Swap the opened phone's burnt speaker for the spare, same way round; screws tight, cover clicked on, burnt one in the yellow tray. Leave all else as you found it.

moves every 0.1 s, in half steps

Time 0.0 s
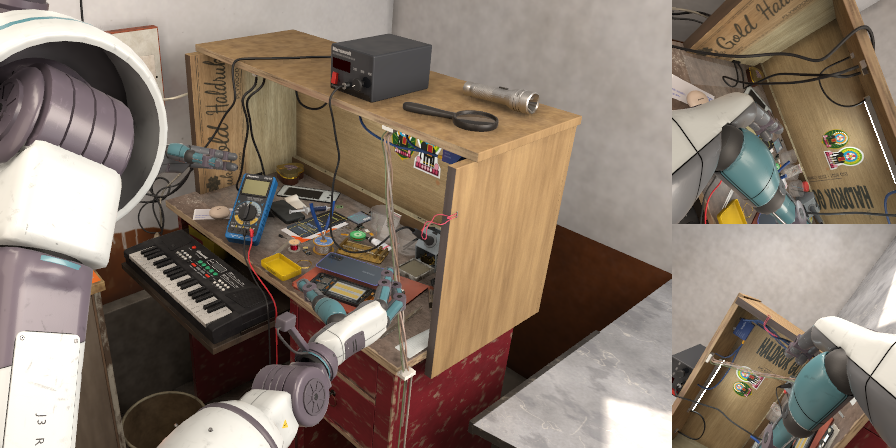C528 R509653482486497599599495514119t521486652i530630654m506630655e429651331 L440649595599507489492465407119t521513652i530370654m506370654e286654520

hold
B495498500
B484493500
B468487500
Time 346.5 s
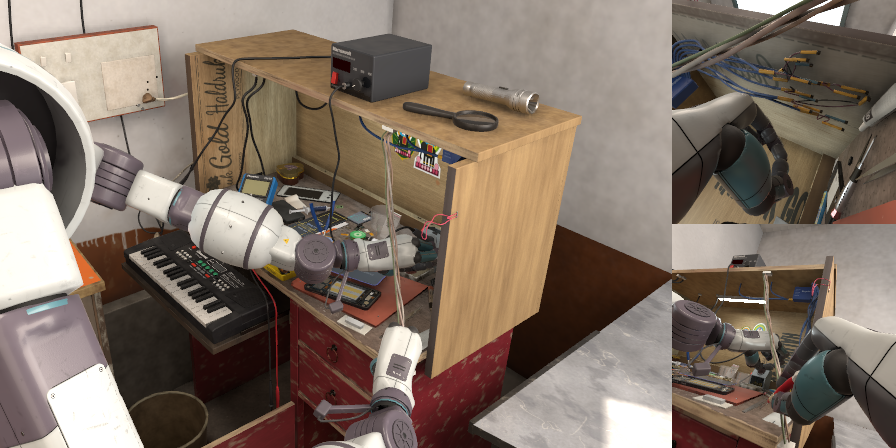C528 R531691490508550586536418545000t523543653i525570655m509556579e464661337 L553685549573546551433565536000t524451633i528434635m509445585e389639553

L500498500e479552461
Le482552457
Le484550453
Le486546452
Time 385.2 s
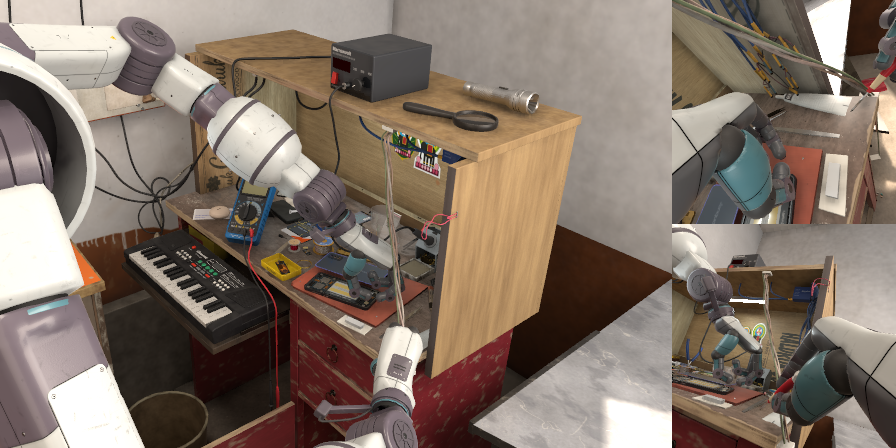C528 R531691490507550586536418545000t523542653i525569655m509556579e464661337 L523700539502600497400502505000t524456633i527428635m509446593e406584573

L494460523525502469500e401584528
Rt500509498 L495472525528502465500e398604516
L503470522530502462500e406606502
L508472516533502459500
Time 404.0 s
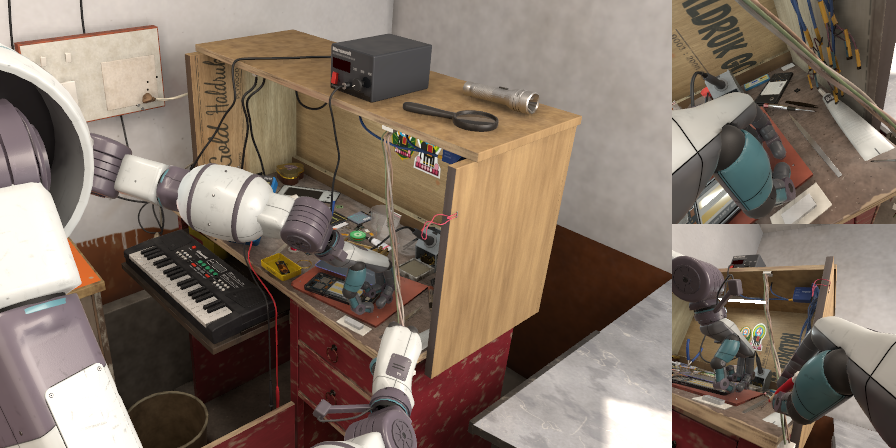C528 R531691490508550586536418545000t522543653i525570655m509556579e464661338 L523704534513598486418503443000t524456634i527427635m508446593e383636558

L499498503514524517500
hold
hold
hold
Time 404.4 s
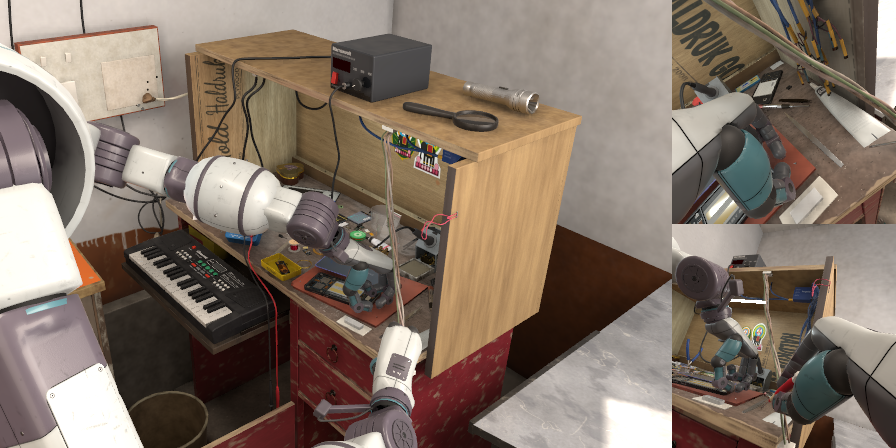C528 R531691490508550586536418545000t522543653i525570655m509556579e464661337 L523704534507599490414501450000t524456634i527427635m508446593e387631561

hold
L500500500
hold
hold
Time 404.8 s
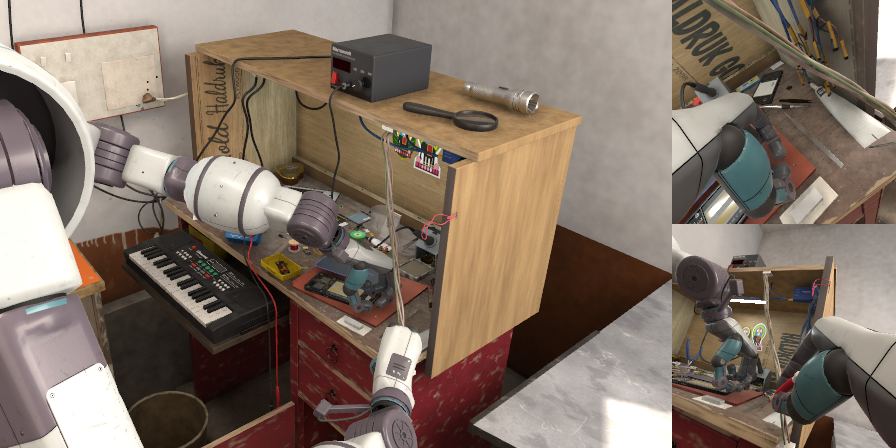C528 R531691490508550586536418545000t522543653i525570655m509556579e464661337 L523704534507599490414500450000t524456634i527427635m508446593e387631561

hold
hold
hold
hold
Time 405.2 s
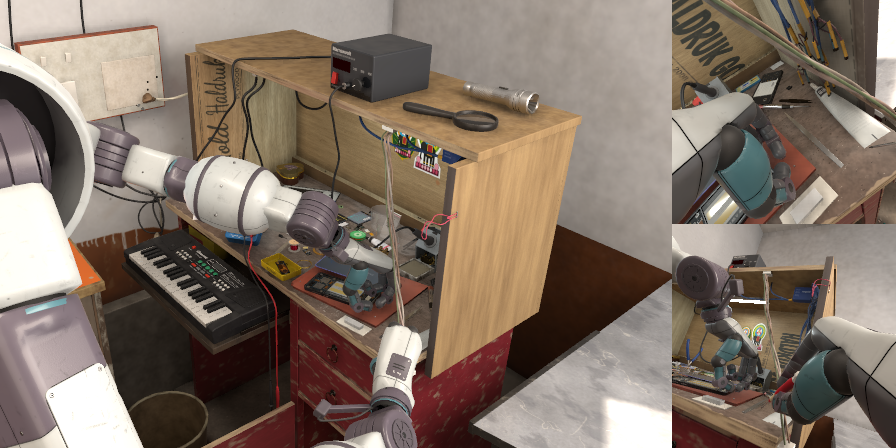C528 R531691490508550586536418545000t522543653i525570655m509556579e464661337 L523704534507599489414500450000t524456634i527427635m508446593e387631561

hold
hold
hold
hold
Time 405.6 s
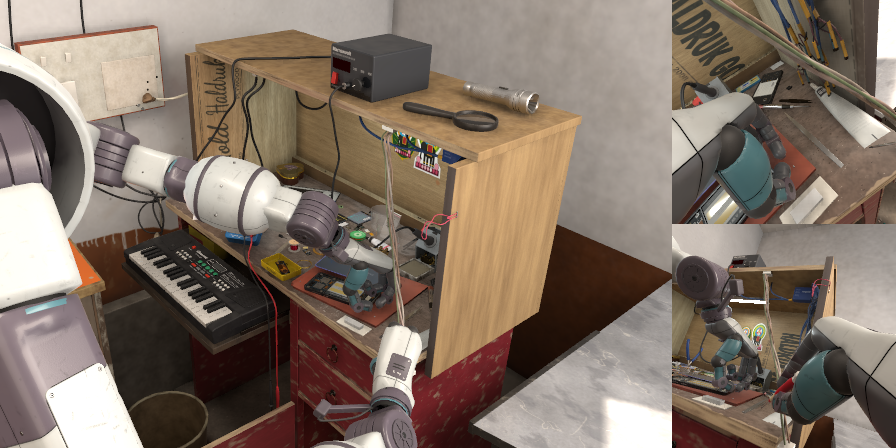C528 R531691490508550586536418545000t522543653i525570655m509556579e464661337 L523704534507599489414500450000t524456634i527427635m508446593e387631561

hold
hold
hold
hold
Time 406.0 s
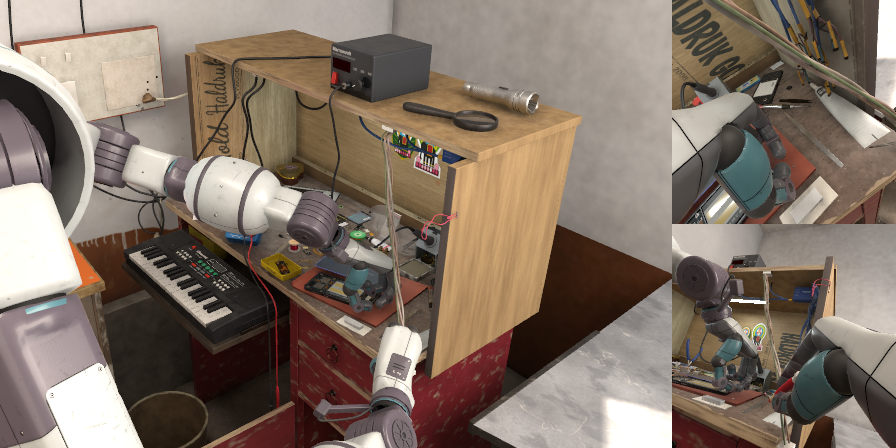C528 R531691490508550586536418545000t522543653i525570655m509556579e464661337 L523704534507599489414500450000t524456634i527427635m508446593e387631561

hold
L498480508508504495500
L496462519520510487500
L495456532531516482500
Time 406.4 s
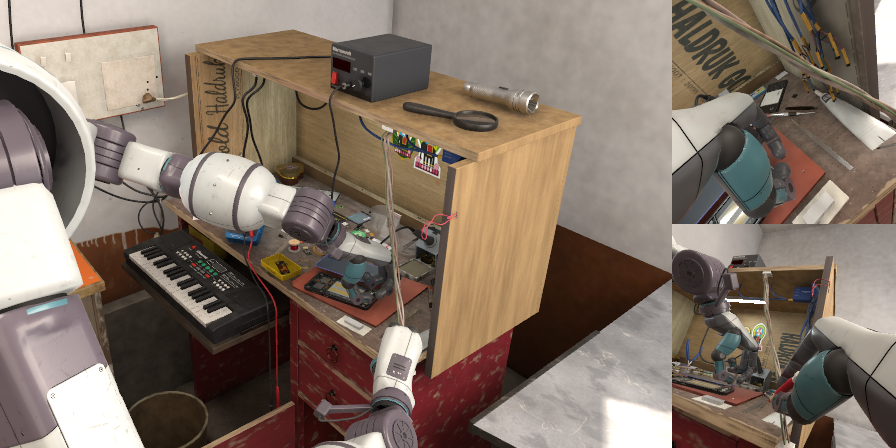C528 R531691490508550586536418545000t522543653i525570655m509556579e464661337 L523699537512599498412510454000t524456634i527427635m508446593e385630562

L496466534536520479500e463490520
L499470532539520475500e464498514
L505472523540520474500e467506507
L509478513540520474500
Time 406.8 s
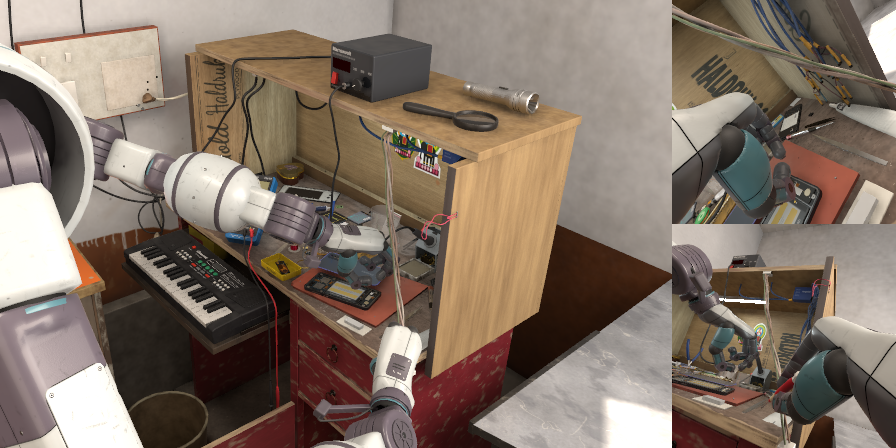C528 R531691490507550586536418545000t522543653i525570655m509556579e464661337 L524693544530593522410535473000t524456634i527427635m508446593e378629565

L513478506540522474500
L517480504540522474500
L519482504540520474500
L522484505539520475500e488528482
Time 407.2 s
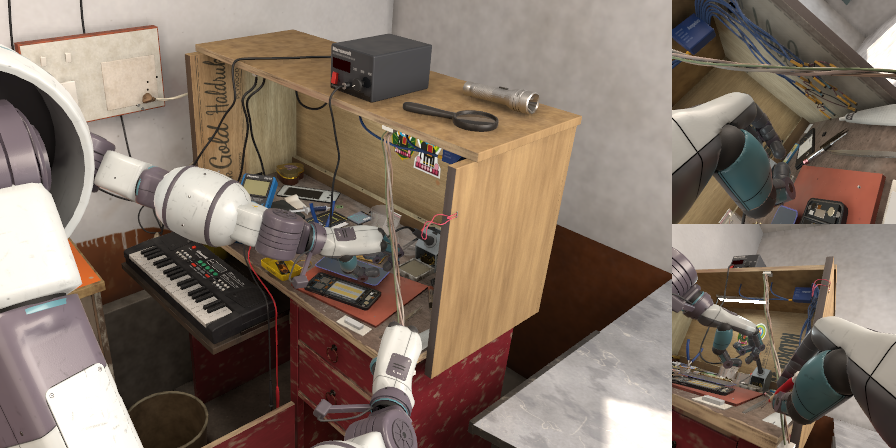C528 R531691490508550586536418545000t522543653i525570655m509556579e464661337 L529687546550577540416555498000t524456634i527427635m508446593e374634563

L529482508539520475500e495526482
L542478513537518476500
L556482516534518478500
L565486515529516481500
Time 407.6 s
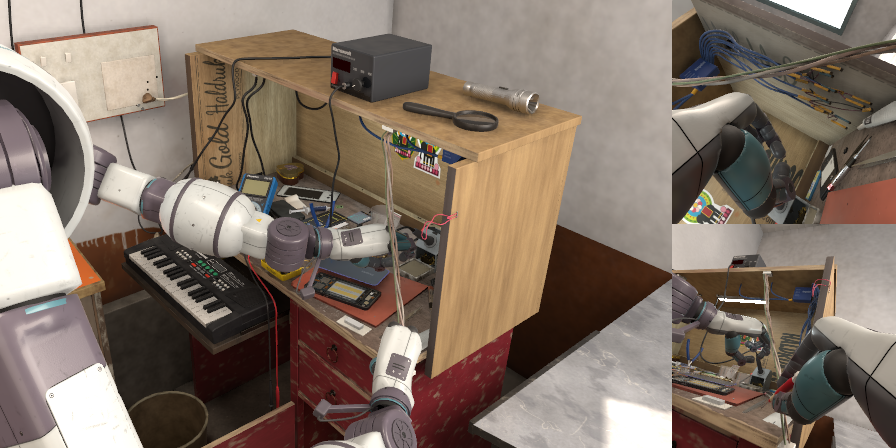C528 R531691490508550586536418545000t522543653i525570655m509556579e464661337 L537683548564559548426564521000t524456634i527427635m508446593e375639559

L566500510525512484500e544526462
L567514500518510488500
L564522492513508491500
L541516493
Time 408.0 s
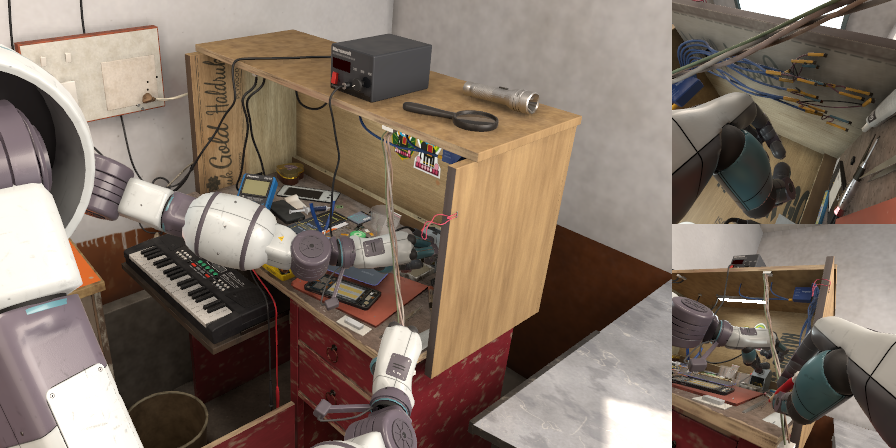C528 R531691490508550586536418545000t522543653i525570655m509556579e464661337 L552684549573546550434566536000t524456634i527427635m508446593e385644551

Rt502510497i501492498 L516508495
hold
hold
hold
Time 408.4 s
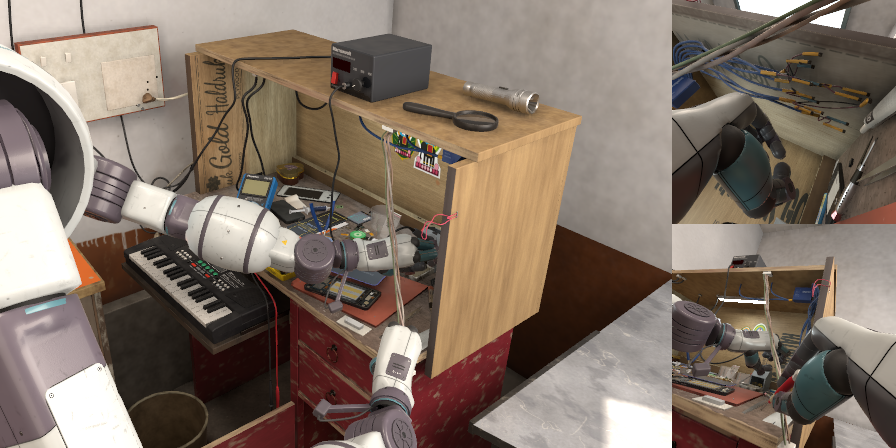C528 R531691490508550586536418545000t522544653i524571655m509556579e464661337 L553685549573546550434566536000t524456634i527427635m508446593e387645549

hold
L471504495496498505500i500501500
L440508489489494509500e448500522
L425512487481490515500e442490533
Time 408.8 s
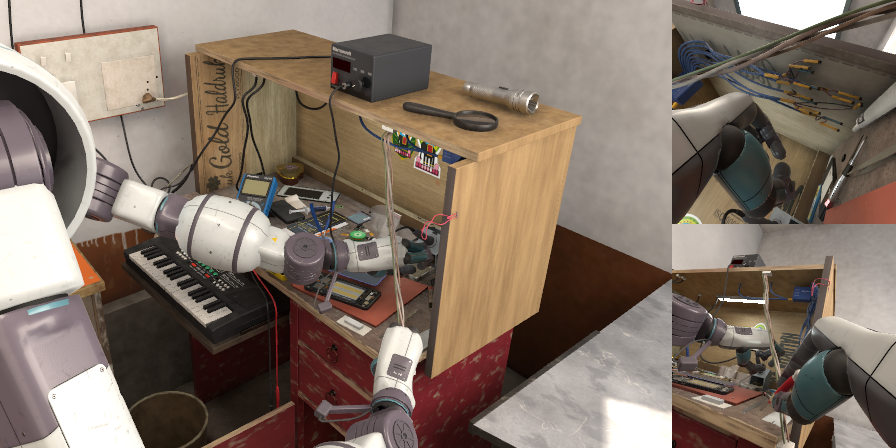C528 R531691490507550586536418545000t522544653i524571655m509556579e464661337 L545686547570551550430565531000t524456634i527428635m508446593e382645551

L431508485477488520500
L441514483471486526500
L449520481466484532500
L457520478462482534500e507448541
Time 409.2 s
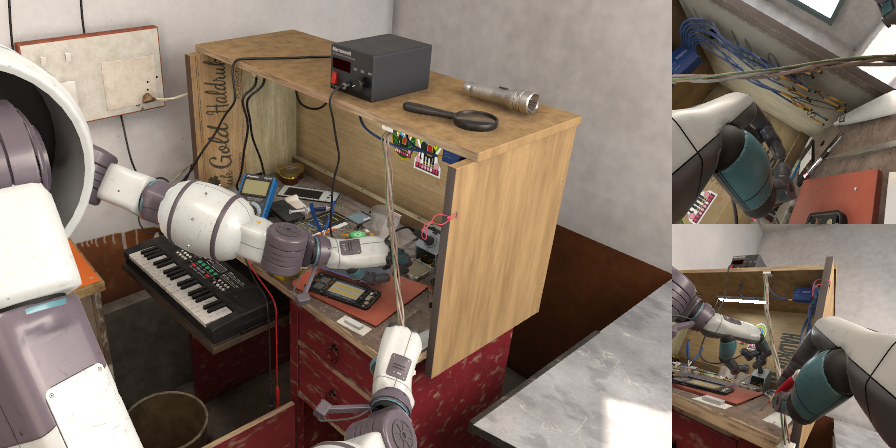C528 R531691490508550586536418545000t522544653i524571655m509556579e464661337 L533690543554573543417555510000t524456634i527428635m508446593e375639559

L460516476462482537500
L468514473462482537500
L474514471462482537500
L479514468461480535500
